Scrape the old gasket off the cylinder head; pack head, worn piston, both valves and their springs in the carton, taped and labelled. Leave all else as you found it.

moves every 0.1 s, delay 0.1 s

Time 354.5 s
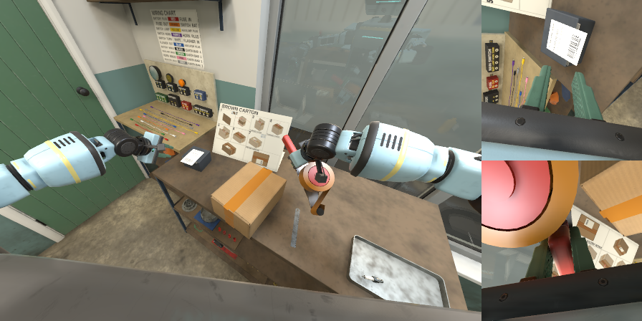C543 R559611362504588548409523466022e614553285 L426615386530571564470570436028e373563283 E506543

R558511491489490497500e522499480
R559509487490488497500e524500477
R559507485491488497500e521499477
R560506485491488497500e518498478
R560506484490488498500e514499482
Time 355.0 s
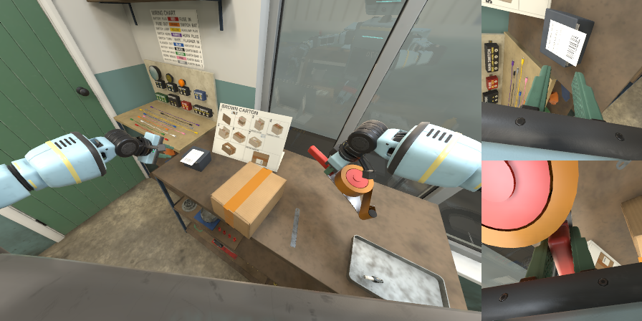C543 R590617357502596529417518447022e626553274 L426615387530571564470570436028e373563283 E506543

R560508483490487497500e512501485 L500503499500500500500
R559505485491487497500e508500489
R560505484490488497500e505500493
R561505484490488497500e501501497
R560507484491487497500e498503502
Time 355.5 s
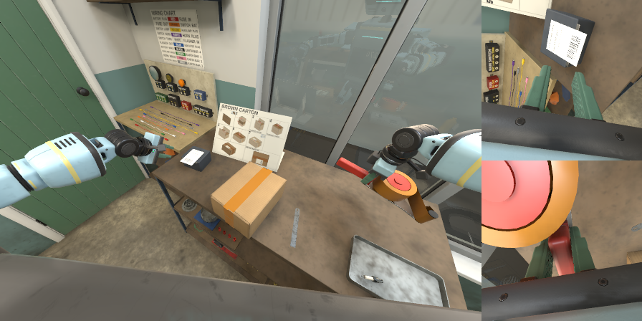C543 R623621349499599512433508427022e632553266 L426615387530571564470571436028e372563283 E506543

R555504486492488498500e495502506
R534504490494493498500e496502506
R512502496e498501503
Re499499501
hold
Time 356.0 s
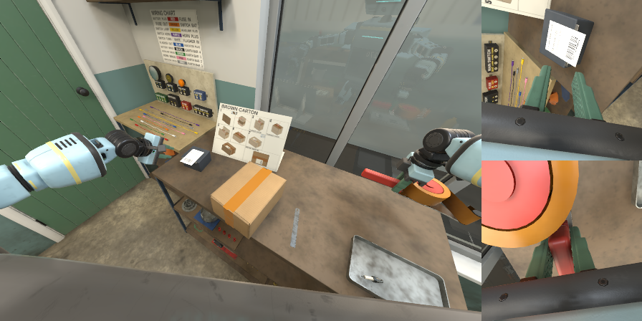C543 R645624343499600500445499416022e631555268 L426615386530571564470570436028e372563283 E506543

hold
hold
hold
R500499501
L499500500
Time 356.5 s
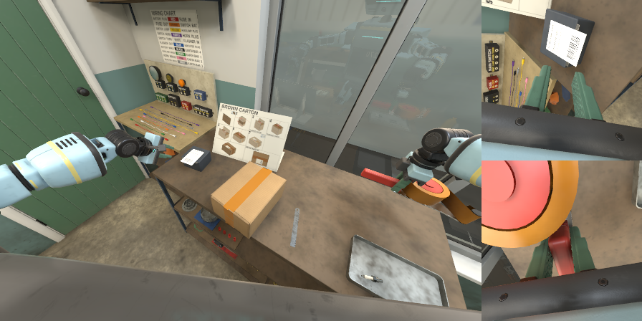C543 R645624343499600500445500416022e631555268 L426615387530571564470571436028e373563284 E506543

hold
hold
hold
R499504499499499499500e502508499 L500506499499500500500e500508500
R499516498498499499500e505528499 L500518498498500500500e499524500
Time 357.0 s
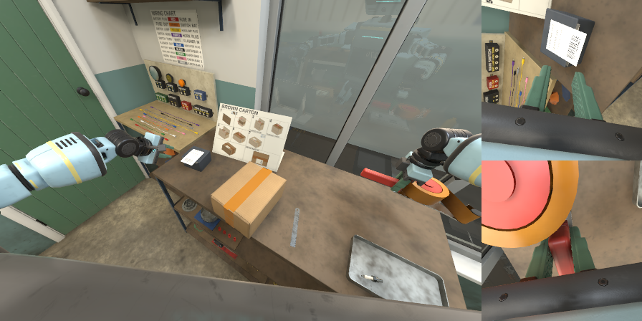C543 R645624343499600500445500416022e630555269 L426615387530571564470571436028e373563284 E506543

R500527497497500499500e508545498 L500530498e497539501
R502526499e510549496 L500528500e496543500
R502517501e509545495 L500518501e496539500
R501509501502500499500e507540496 L500509501e496534500
R501502502502500499500e503532497 L500502501502500500500e498527499
